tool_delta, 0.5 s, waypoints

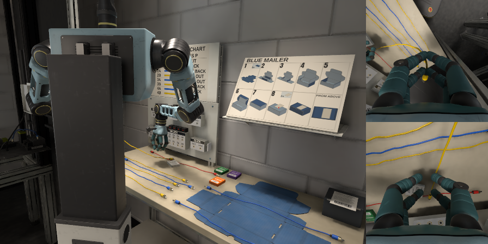R -128 415 1231, -7 100 -5, -65 0 76, 15, tips 19 -16 131, 19 15 131, -19 16 131, -19 -15 131. L -384 248 1140, -1 100 2, -97 0 -24, 0, tips 19 5 131, 19 -5 132, -19 -9 130, -19 4 128. Base. Camera 520, 0 21 98, 100 -2 0

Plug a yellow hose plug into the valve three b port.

R507500501500502502499t500500500i500500500m500500500r500500500 L515505497499502493501t500483491i500526484m500521488r500484491 B500500500
